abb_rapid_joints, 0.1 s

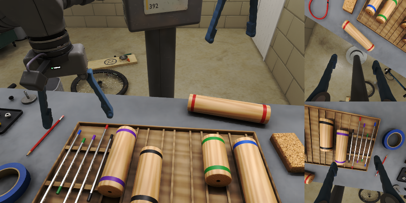R joints 83 54 -71 95 133 -129 87, 549 -337 169, 1 0 -100, -2 -100 0, 123. L joints 104 37 -83 119 -114 121 -136, 403 110 248, 0 0 -100, 2 -100 0, 119. Camera 912 -232 475, -76 14 -63, 22 97 -5
T_ROB_R: MoveAbsJ [82.7,54.0,-71.3,94.9,132.6,-129.0,87.4], vmax, fine, tool0;
T_ROB_R: g_MoveTo 122.9;
T_ROB_L: MoveAbsJ [103.6,36.6,-82.8,119.3,-114.1,120.8,-135.8], vmax, fine, tool0;
T_ROB_L: g_MoveTo 118.9;

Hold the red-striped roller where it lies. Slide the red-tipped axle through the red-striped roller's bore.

T_ROB_R: MoveAbsJ [81.5,54.6,-70.7,96.3,129.1,-126.6,89.2], vmax, fine, tool0;
T_ROB_R: g_MoveTo 82.9;
T_ROB_L: MoveAbsJ [101.5,36.3,-83.6,117.5,-116.4,120.0,-129.3], vmax, fine, tool0;
T_ROB_L: g_MoveTo 100.9;
